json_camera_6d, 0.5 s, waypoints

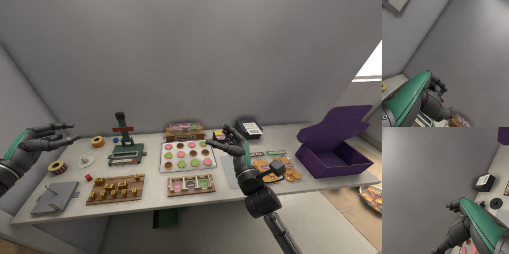R 93 24 480, -75 -54 38, 63 -42 66, 96, tips 15 -12 123, 21 106 124, 4 106 125, -13 107 122, -28 104 102. L -347 11 417, 67 -31 67, 71 53 -46, 29, tips 15 -13 125, 15 -69 126, 6 -44 75, -10 -40 66, -22 -39 59. Base. Camera 594, 1 -78 -63
{"right": {"position": [0.093, 0.024, 0.480], "rotation": [0.195, -0.735, -0.649, 0.627, -0.416, 0.659], "gripper": 0.096, "thumb": [0.015, -0.012, 0.123], "index": [0.021, 0.106, 0.124], "middle": [0.004, 0.106, 0.125], "ring": [-0.013, 0.107, 0.122], "little": [-0.028, 0.104, 0.102]}, "left": {"position": [-0.347, 0.011, 0.417], "rotation": [0.214, -0.787, -0.579, 0.710, 0.532, -0.462], "gripper": 0.029, "thumb": [0.015, -0.013, 0.125], "index": [0.015, -0.069, 0.126], "middle": [0.006, -0.044, 0.075], "ring": [-0.010, -0.040, 0.066], "little": [-0.022, -0.039, 0.059]}, "base": [0.000, 0.000, 0.000]}

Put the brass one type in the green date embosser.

{"right": {"position": [0.093, 0.023, 0.481], "rotation": [0.192, -0.734, -0.652, 0.627, -0.419, 0.656], "gripper": 0.096, "thumb": [0.015, -0.012, 0.123], "index": [0.021, 0.106, 0.124], "middle": [0.004, 0.106, 0.125], "ring": [-0.013, 0.107, 0.122], "little": [-0.028, 0.104, 0.102]}, "left": {"position": [-0.362, 0.034, 0.436], "rotation": [0.434, -0.779, -0.453, 0.553, 0.627, -0.548], "gripper": 0.015, "thumb": [0.015, -0.023, 0.125], "index": [0.015, -0.066, 0.126], "middle": [0.006, -0.044, 0.075], "ring": [-0.010, -0.040, 0.065], "little": [-0.021, -0.040, 0.059]}, "base": [0.001, -0.001, 0.000]}
